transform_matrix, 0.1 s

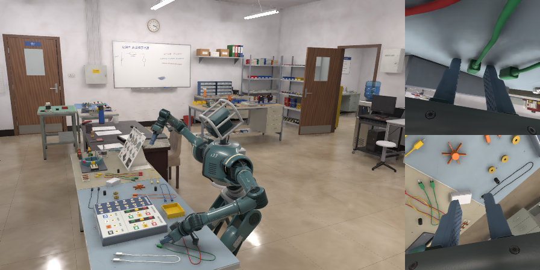R 386 -329 321, 43 1 -90, 49 84 24, 30. L 515 330 15, 52 -58 -63, 75 66 0, 30. Base. Camera 919 1572 846, -42 -88 -23, -91 42 2
right matrix: -0.755 0.493 0.433 0.386 0.549 0.836 0.007 -0.329 -0.359 0.243 -0.901 0.321; gripper: 0.030
left matrix: -0.416 0.748 0.517 0.515 0.475 0.663 -0.578 0.330 -0.775 0.005 -0.632 0.015; gripper: 0.030
base: 0.000 0.000 0.000

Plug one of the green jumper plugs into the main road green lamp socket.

right matrix: -0.755 0.493 0.432 0.387 0.549 0.836 0.006 -0.328 -0.358 0.242 -0.902 0.321
left matrix: -0.420 0.748 0.513 0.515 0.485 0.663 -0.570 0.330 -0.767 0.009 -0.641 0.012
